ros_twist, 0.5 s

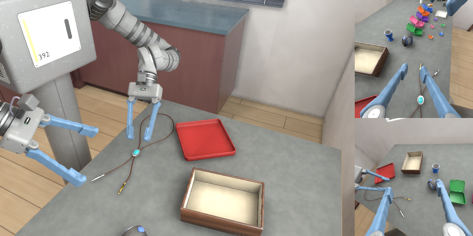R 456 -223 257, 59 50 -64, 56 -82 -12, 124. L 437 -22 159, 30 -68 -67, -94 -34 -7, 36. Camera 864 -479 692, -43 67 -60, 84 54 1

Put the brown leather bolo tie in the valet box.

right_twist: {linear: {x: 0.000, y: 0.000, z: 0.000}, angular: {x: 0.00, y: 0.00, z: 0.00}}
right_gripper: {position: 0.124}
left_twist: {linear: {x: -0.012, y: -0.101, z: -0.156}, angular: {x: 0.05, y: 0.10, z: -0.44}}
left_gripper: {position: 0.028}
